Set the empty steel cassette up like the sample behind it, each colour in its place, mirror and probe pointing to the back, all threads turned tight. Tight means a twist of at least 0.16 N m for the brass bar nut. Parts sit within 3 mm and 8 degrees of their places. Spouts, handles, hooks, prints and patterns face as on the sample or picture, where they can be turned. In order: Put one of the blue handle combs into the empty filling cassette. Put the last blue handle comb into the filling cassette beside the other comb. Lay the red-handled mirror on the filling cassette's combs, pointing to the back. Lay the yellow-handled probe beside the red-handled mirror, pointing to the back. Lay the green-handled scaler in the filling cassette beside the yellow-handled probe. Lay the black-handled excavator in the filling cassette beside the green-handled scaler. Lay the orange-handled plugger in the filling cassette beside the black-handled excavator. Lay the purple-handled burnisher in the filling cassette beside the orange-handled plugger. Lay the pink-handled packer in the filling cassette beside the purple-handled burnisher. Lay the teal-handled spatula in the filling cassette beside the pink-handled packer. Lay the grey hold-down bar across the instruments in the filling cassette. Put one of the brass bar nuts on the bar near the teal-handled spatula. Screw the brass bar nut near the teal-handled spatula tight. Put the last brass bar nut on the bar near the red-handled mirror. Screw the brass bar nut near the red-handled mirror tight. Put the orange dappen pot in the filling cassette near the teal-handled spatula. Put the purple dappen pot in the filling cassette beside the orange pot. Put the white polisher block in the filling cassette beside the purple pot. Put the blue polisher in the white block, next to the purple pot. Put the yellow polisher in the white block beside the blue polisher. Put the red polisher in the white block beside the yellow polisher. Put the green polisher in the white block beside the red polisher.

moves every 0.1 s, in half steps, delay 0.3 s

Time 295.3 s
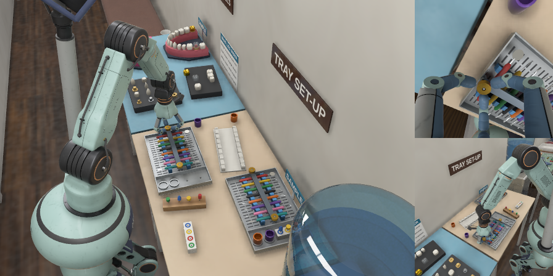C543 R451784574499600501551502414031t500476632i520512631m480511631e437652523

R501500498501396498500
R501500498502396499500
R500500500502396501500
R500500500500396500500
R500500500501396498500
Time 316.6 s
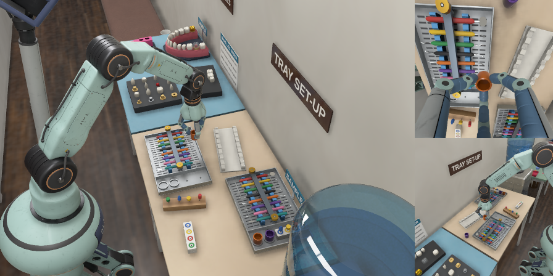C543 R478765544500600500597500474025t500479646i518510646m483510646e425648496

R444520418500532500500i495497498m506495497
R444524418499532502500
R446530418499530502500
R451534424500528500500
R459536438500524500500
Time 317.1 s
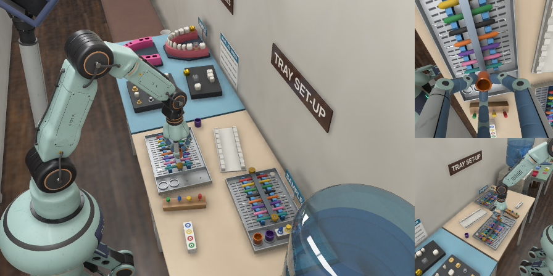C543 R462769522500600502585501447025t500479646i518510646m482510646e417640485

R469538454500518500500
R482534474
R494524490500504500500
R498514499
R500504500
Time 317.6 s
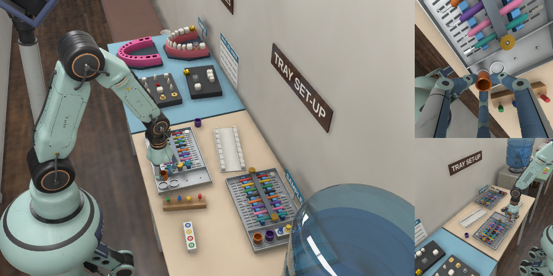C543 R451779505500600503571502430025t500479646i518510646m482510646e417639481

hold
hold
hold
hold
R502506501499500502500
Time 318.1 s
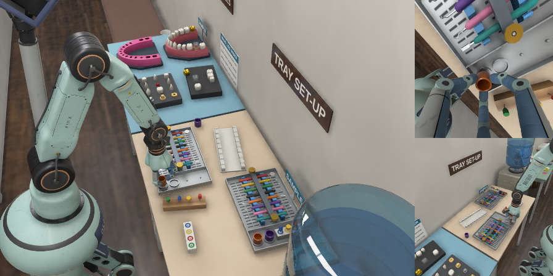C543 R451781504500600503570502429025t500479646i518510646m482510646e418640482

R504514501
R504516501
R502512501
R500506500
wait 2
Rt500503499i497499499m503497499
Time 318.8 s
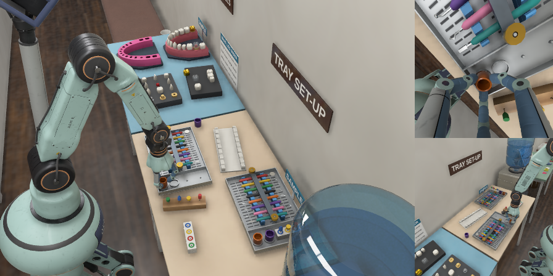C543 R452784504499600502570502429025t500479646i518510646m482510646e422642483

Rt500499500i499500500m501500500
Rt500498500i502501500m498501500
Rt500496500i504502500m497502500
hold
Rm497502500
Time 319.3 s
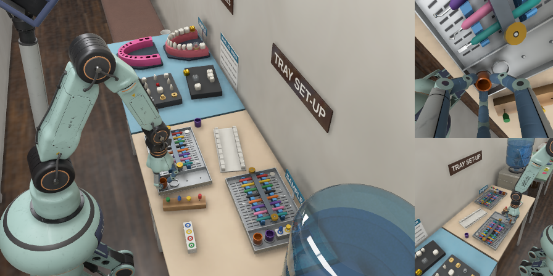C543 R452784504499600502570502429028t500477646i519510646m481510647e422642483

hold
Ri501501500
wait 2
R501484502t500497500i503502500m498502500
R504468509
R513458535498498499500
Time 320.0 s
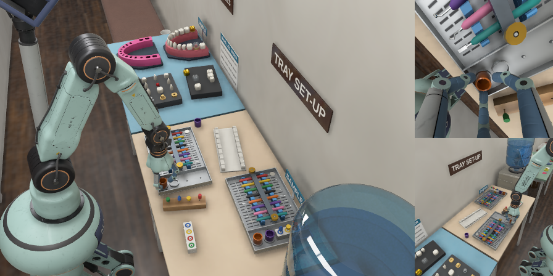C543 R452784504499600502570502429035t500474646i522513646m477513647e422642483

R523458565498496499500
R532466590500494500500m499500500
R536476600500494500500
R537484602500496500500
R535488604500496500500
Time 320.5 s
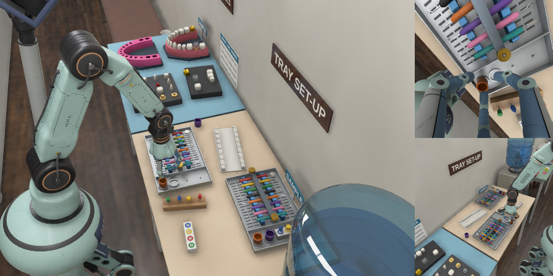C543 R456775517500600501572501431041t500472646i525514646m476514647e417640485

R535494604500494500500
R537496604500494500500
R537500604500494500500
R537502604
R537504602502496499500
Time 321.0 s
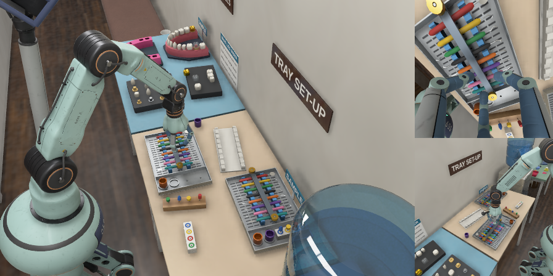C543 R466772546499600500575500434042t500472646i525514646m475514647e424649499

R536506602502494499500
R536512602501494498500
R536516602501494498500
R534520593
R528524577500496500500
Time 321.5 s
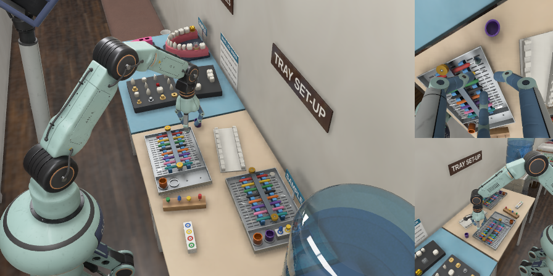C543 R476773574500600499579500438042t500472646i525514646m475514647e430664516

R517524549
R507522525
R504512509502500499500
hold
hold
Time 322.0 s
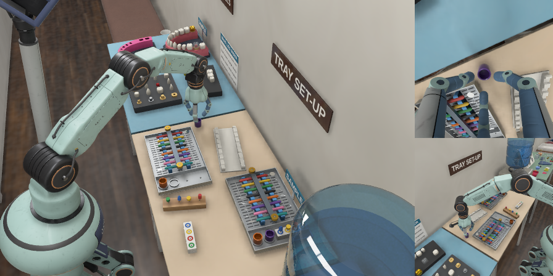C543 R482779591499600498580500440042t500472646i525514646m475514647e434682528

R501500498
hold
hold
hold
R500514500
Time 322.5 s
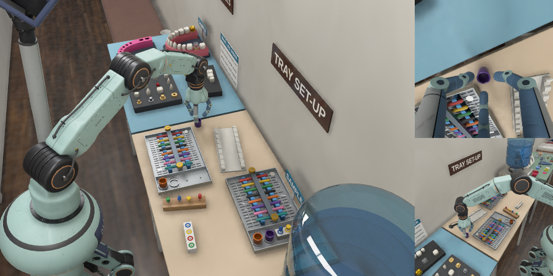C543 R482780591500600499580500440042t500472646i525514646m475514647e435682528

R500528500501500498500
R500530500
R500522500
R500512500
hold
hold
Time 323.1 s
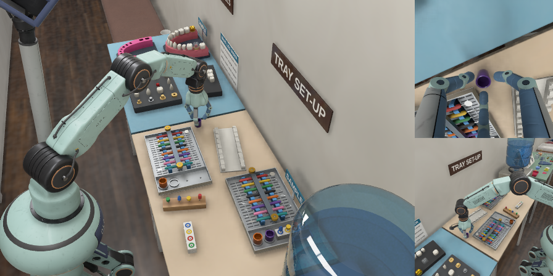C543 R482785591500600500580499440042t500472646i525514646m475514647e435684529

Rt500504500i496498500m505498500
Ri491495500
Rt500504500m505497500
Rt500504500i496498500m505497500
Rt500504500i498499500
Rt500502500m501499500
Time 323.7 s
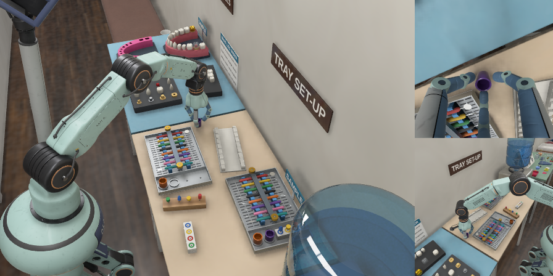C543 R482786591501600500580499440033t500475646i520512646m479513647e435684529

Rt500502499i495497498m504497498
Rt500505497i491495495m509495495
Rt500507497i490494495m510494495
Rt500505498i493496497m507496497
hold
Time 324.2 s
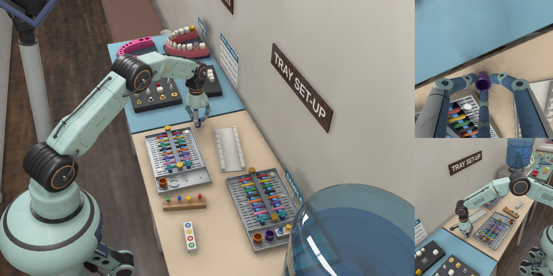C543 R482786591501600500580499440026t500477646i516510646m482510646e435684529

hold
R500486500
R499466496
R493444479500502500500
R491428460
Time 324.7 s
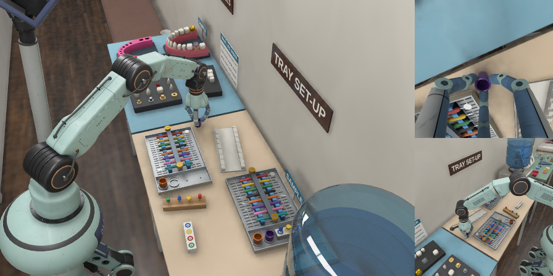C543 R482785591500600500580499440025t500478646i516509646m482510646e435684529

R486428438502502501500
R481440422502504501500
R478454409499506502500t500507497i492495496m508495496
R478466402t500508497i491494496m510494496
R476478402499504502500i490494495m510494495
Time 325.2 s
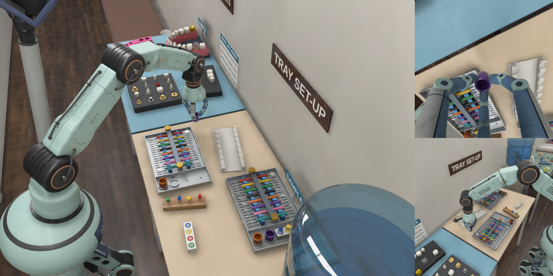C543 R479768579501600501579500439025t500478646i516509646m482510646e430665517

R475486399500506500500
R475494397498506499500
R477500400498504501500
R477506400499504502500
R477510400500506500500
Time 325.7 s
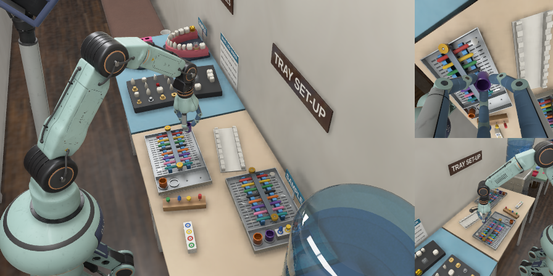C543 R472762551501600501576500435024t500478646i516509646m483510646e423648499

R477516400500506500500t500507497i491495496m508495496
R476524402t500508497i490494496m509494496
R477536406499504502500t500505498i494496497m506496497
R479544413498504501500t500506498i493495497m507496497
R485552429498504499500t500505498i494496497m506496497
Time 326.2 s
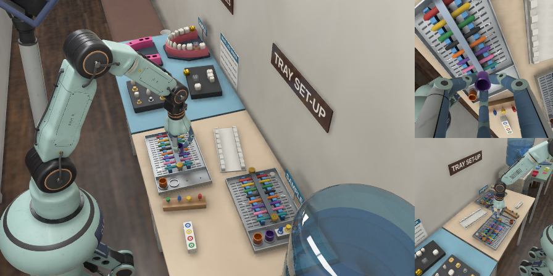C543 R466766524501600502573501432024t500478646i516509646m483510646e417641486

R489554451t500507498i492495497m507496497
R493546475t500508497i491495496m508495496
R496532491t500507497i492495496m507496497
R501514498t500505498i494496497m506496498
R500504500
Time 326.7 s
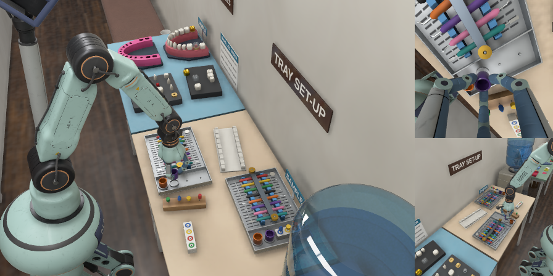C543 R462779507500600502571501430025t500478646i516509646m483510646e422642483

Rm506496497
hold
hold
R500506500
R500514500501500498500
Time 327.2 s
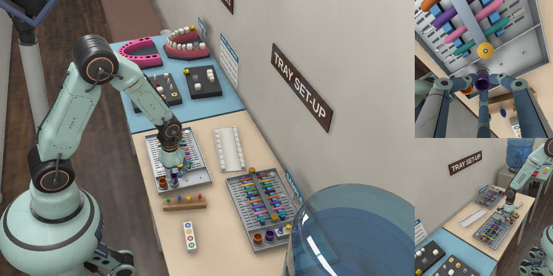C543 R462781507500600502571501430025t500478646i516509646m482510646e423643484

R500516500
R500514500
hold
hold
hold
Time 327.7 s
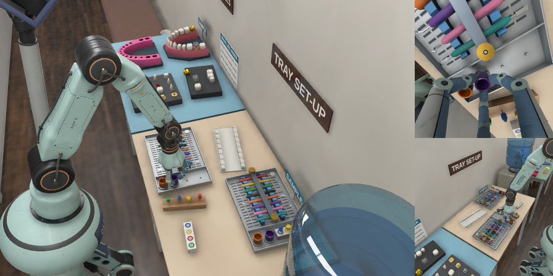C543 R462784507501600502571501430025t500478646i516509646m482510646e425645485

Rt500503499i497498499m503498499
Rt500500501i499500500m501500500
Rt500498500i502501500m498501500
Rt500497500i503502500m497502500
Rt500497499
Rt500499500i504502500m497501500
